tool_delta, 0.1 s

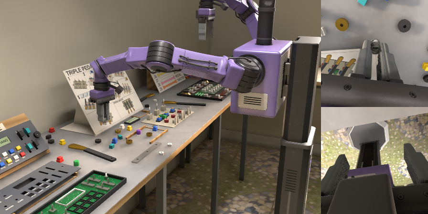R 204 211 1758, 0 100 0, 43 0 90, 94. L -236 512 1503, 0 100 0, -66 0 -75, 15. Base. Camera 597, 0 30 96, 100 0 0

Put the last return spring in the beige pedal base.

R500500500 L513463481501501497495 B500500500
